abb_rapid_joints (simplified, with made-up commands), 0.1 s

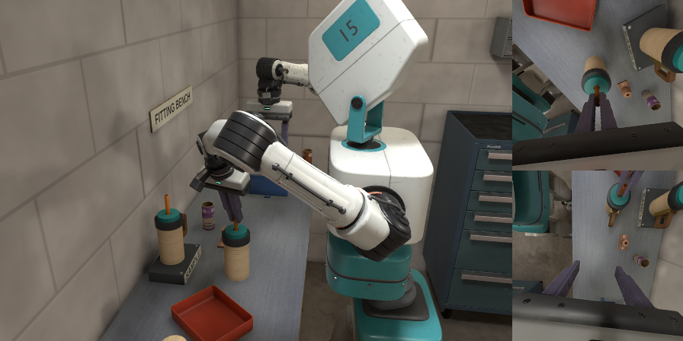R joints 138 56 -102 118 -53 102 -21, 324 -233 294, 0 1 -100, 100 -10 0, 80. L joints 130 16 -121 101 -36 55 130, 386 -33 188, -12 -34 -93, 95 -32 0, 10. Torso joints 355. Base. Camera 161 956 748, 15 -91 -39, -99 -16 -1
T_ROB_R: MoveAbsJ [138.0,56.1,-101.6,118.0,-52.9,102.3,-20.9], v10, fine, tool0;
T_ROB_R: g_MoveTo 80.0;
T_ROB_L: MoveAbsJ [129.8,16.0,-120.9,100.5,-36.0,54.7,129.9], v10, fine, tool0;
T_ROB_L: g_MoveTo 9.9;
Set_torso [355.0];
Set_base [0.0,0.0,0.0];

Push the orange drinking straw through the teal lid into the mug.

T_ROB_L: g_MoveTo 49.9;
Set_base [0.1,0.1,0.0];
